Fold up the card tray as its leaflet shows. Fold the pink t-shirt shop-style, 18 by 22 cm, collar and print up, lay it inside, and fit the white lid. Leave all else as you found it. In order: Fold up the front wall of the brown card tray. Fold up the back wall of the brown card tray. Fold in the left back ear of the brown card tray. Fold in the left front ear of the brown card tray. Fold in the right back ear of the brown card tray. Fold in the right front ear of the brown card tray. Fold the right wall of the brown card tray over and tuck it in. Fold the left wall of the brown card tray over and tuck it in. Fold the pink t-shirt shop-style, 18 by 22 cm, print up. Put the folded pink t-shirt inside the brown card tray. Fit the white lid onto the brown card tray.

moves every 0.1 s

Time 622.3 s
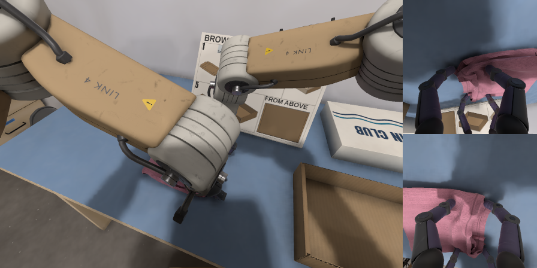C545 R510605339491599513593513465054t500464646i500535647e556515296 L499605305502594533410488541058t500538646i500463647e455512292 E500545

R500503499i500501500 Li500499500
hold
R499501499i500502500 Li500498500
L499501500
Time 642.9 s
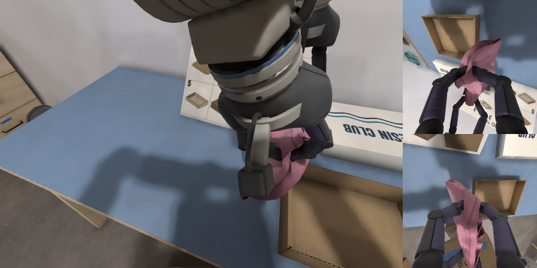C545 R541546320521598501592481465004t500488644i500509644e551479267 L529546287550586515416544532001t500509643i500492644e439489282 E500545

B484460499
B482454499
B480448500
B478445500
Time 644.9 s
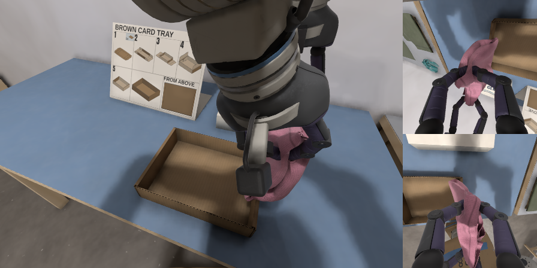C545 R541547320521598501592481465003t500488644i500509644e552479266 L528546287550586515416543532001t500509643i500492644e440489281 E500545

hold
hold
hold
hold
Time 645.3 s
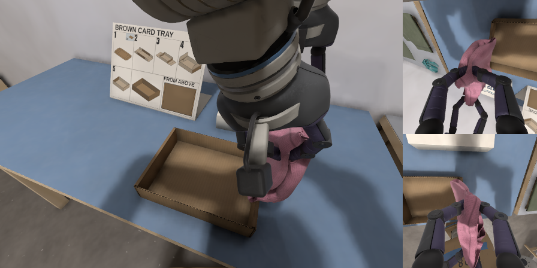C545 R541546320521598501592481465003t500488644i500509644e552479266 L528546287550586515416543532001t500509643i500492644e440489281 E500545

hold
hold
hold
hold
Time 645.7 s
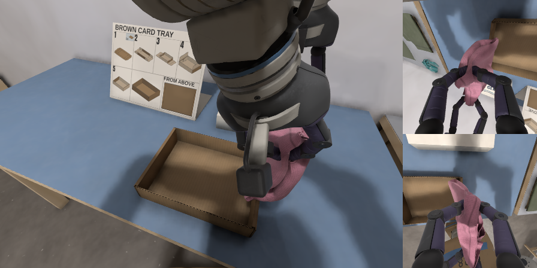C545 R541546320521598501592481465003t500488644i500509644e552479266 L528546287550586515416543532001t500509643i500492644e440489281 E500545

hold
hold
hold
hold
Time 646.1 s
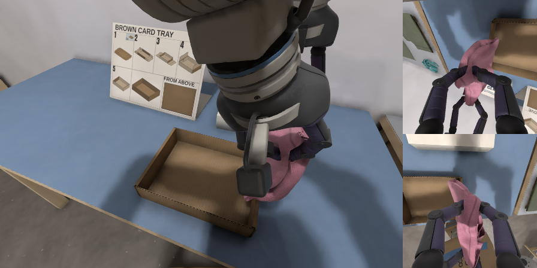C545 R541546320521598501592481465003t500488644i500509644e552479266 L528546287550586515416543532001t500509643i500492644e440489281 E500545

hold
hold
hold
hold
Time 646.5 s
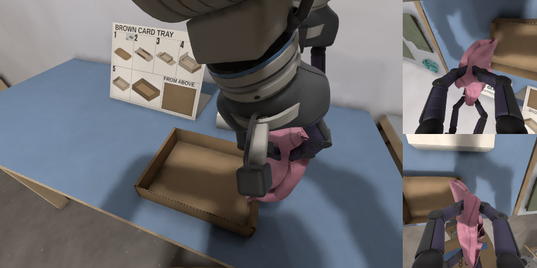C545 R541546320521598501592481465004t500488644i500509644e552479266 L528546287550586515416543532001t500509643i500492644e440489281 E500545

hold
hold
hold
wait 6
R499501498 L499501498
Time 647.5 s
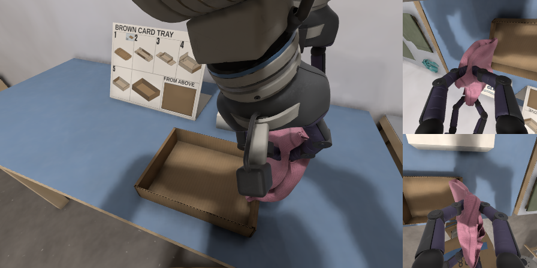C545 R541547320521598501592481465003t500488644i500509644e552479266 L528547287550586515416543532001t500509643i500492644e440489281 E500545

R499504498 L499504498
R499508497500500499500 L499508497500500499500
R499510496 L498510496
R498511496500500499500 L498511496499500499500
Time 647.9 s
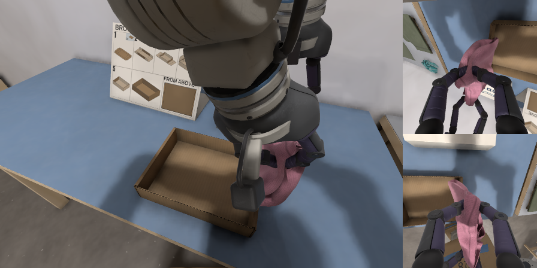C545 R541551319522598501592480465003t500488644i500509644e554479268 L528551286550585515416544531001t500509643i500492644e439491283 E500545

R498511496500500499500 L498511496
R498511496499499499500 L498511497
R498510496499499499500 L498511497500500499500
R499511497500500499500 L499512497
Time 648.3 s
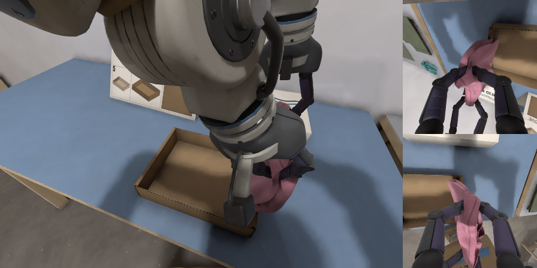C545 R540556318524597500591478466004t500488644i500509644e555481270 L527556285551585514417545531001t500509643i500492644e439494286 E500545

R499511498 L499511498
R500512499 L499511498
R500512499 L500512498
R500512498t500528483 L500512499
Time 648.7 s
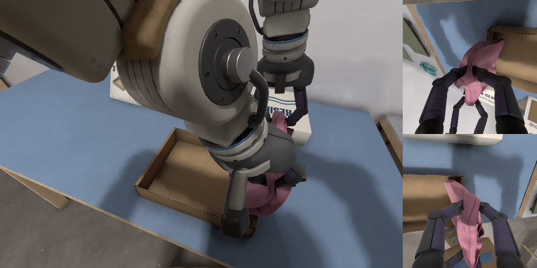C545 R540562318524597500591478466003t500488644i500508644e557482273 L527562285551585514417545531001t500509643i500492644e440496288 E500545

R500512498 L499512499
R500512499 L499512499
R499511499 L499511499
R495508500501500502500 L495508500501500502500
